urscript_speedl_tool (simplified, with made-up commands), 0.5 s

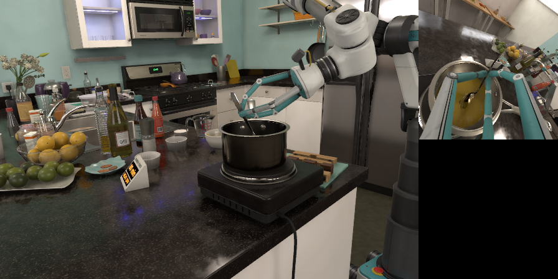R 77 151 747, -89 44 9, 6 -9 99, 0, tips 0 -8 198, 3 2 198, -3 2 199. Base. Camera 371, -2 28 96, 100 5 0

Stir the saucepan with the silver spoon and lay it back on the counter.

speedl(in_tool([0.040, -0.037, 0.041, 0.03, 0.32, 0.18]), a=5)
rq_move(195)
set_thumb([0.000, 0.000, 0.000])
set_index([0.000, 0.000, 0.000])
set_middle([0.000, 0.000, 0.000])
set_base([0.000, 0.000, 0.000])
